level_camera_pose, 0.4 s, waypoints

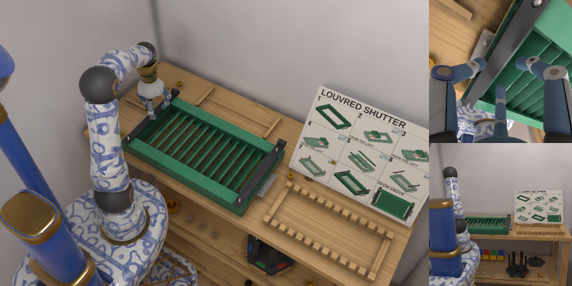R -243 1134 1069, -1 100 -1, 84 0 -54, 50, tips 0 -33 147, 29 17 147, -29 17 147. Base. Camera 1220, -2 78 63, 100 3 0
R439784517499600499584500446050t500500500i500500500m500500500 B500500500

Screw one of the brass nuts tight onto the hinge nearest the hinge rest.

R430779514500600499600500503050t500500499m500501500
